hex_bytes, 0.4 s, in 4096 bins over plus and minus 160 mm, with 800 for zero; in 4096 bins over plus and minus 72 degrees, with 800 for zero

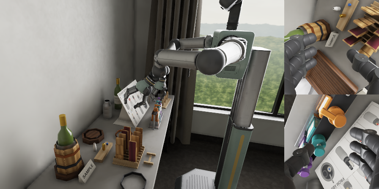R 135 539 1321, -17 99 0, -91 -16 -39, 56, tips 0 -37 145, 23 36 147, 0 37 147, -23 36 147. L -47 402 915, -61 79 -3, 78 61 11, 48, tips 0 34 145, 23 -32 147, 0 -32 147, -23 -32 147. Base. Camera 1533, 1 36 93, 100 -3 0

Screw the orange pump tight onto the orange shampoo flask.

54363A6386CB7738EB6558007C58008008328018008378028008338018048017FE8008008009F6800800800800800800800800800800800800800800800
